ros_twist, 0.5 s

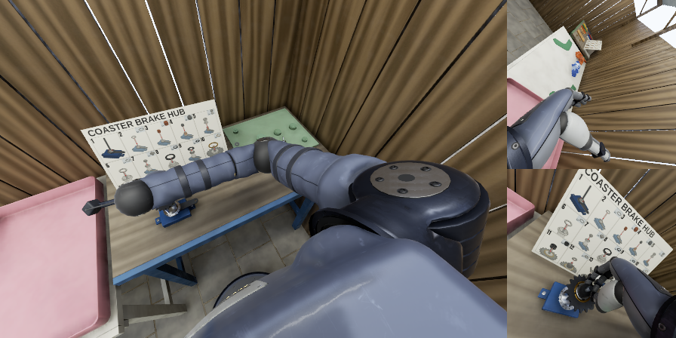R 500 18 983, 4 -2 -100, 94 -34 4, 0, tips 4 42 120, 23 59 125, 4 52 122, -10 43 55, -22 42 51. L 477 441 1339, 100 1 7, -2 -92 40, 96, tips 15 12 123, 21 -106 124, 4 -106 125, -13 -107 122, -28 -104 102. Base. Head -36 55. Camera 109 -46 1518, 47 -34 -82, -59 -80 0

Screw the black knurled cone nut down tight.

right_twist: {linear: {x: 0.000, y: 0.002, z: 0.000}, angular: {x: 0.01, y: 0.00, z: 0.45}}
right_gripper: {position: 0.001}
right_thumb: {thumb_x: -0.011, thumb_y: -0.076, thumb_z: 0.038}
right_index: {index_x: 0.007, index_y: 0.054, index_z: 0.019}
right_middle: {middle_x: 0.001, middle_y: 0.049, middle_z: 0.019}
right_ring: {ring_x: 0.000, ring_y: -0.005, ring_z: 0.012}
right_little: {little_x: 0.001, little_y: -0.003, little_z: 0.010}
left_twist: {linear: {x: 0.000, y: 0.000, z: 0.000}, angular: {x: 0.00, y: 0.00, z: 0.00}}
left_gripper: {position: 0.096}
left_thumb: {thumb_x: 0.000, thumb_y: 0.000, thumb_z: 0.000}
left_index: {index_x: 0.000, index_y: 0.000, index_z: 0.000}
left_middle: {middle_x: 0.000, middle_y: 0.000, middle_z: 0.000}
left_ring: {ring_x: 0.000, ring_y: 0.000, ring_z: 0.000}
left_little: {little_x: 0.000, little_y: 0.000, little_z: 0.000}
cmd_vel: {linear: {x: 0.000, y: 0.000}, angular: {z: 0.000}}
head: {pan: 0.00, tilt: 0.00}
